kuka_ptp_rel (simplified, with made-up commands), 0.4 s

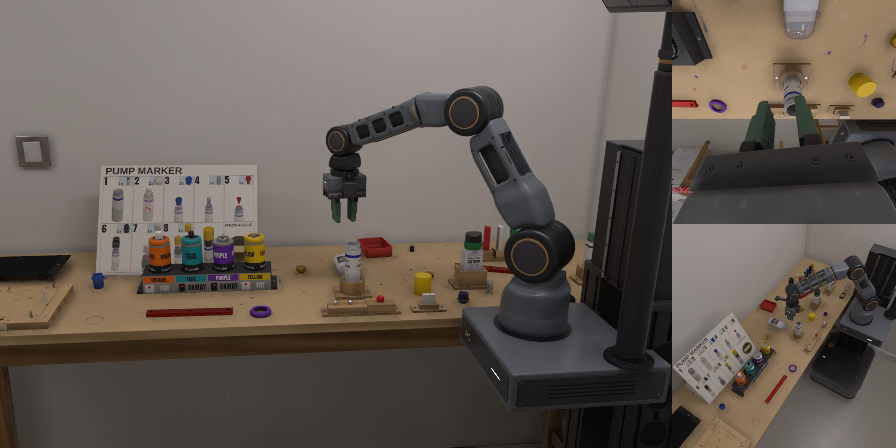R joints 44 25 87 0 68 36, 413 -341 191, 0 0 -100, -98 -17 0, 28. Torso joints 492. Base. Camera 641 1229 647, -13 -95 -29, -99 13 1

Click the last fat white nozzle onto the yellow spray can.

PTP_REL {A1 11.09, A2 -3.41, A3 6.75, A4 0.11, A5 -3.29, A6 -23.68}
